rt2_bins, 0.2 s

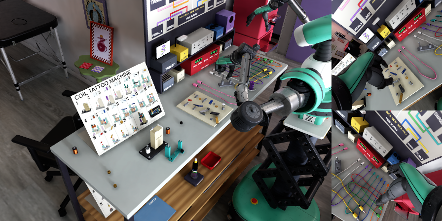R 470 -262 1198, 0 0 -100, 99 17 0, 96, tips 15 -12 123, 21 106 124, 4 106 125, -13 107 122, -28 104 102. L 394 203 1128, 7 -2 -100, -98 16 -7, 22, tips 15 -21 124, 15 -72 125, 7 -44 74, -10 -40 66, -21 -39 59. Base. Camera -204 1332 1950, 50 -58 -65, -76 -65 0

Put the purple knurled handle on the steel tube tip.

0 128 128 128 128 128 128 0 128 128 128 128 128 128 128 128 128 128 128 128 128 128 128 123 92 123 130 129 125 199 128 128 128 128 128 128 128 128 128 128 128 128 128 128 128 128 128 128
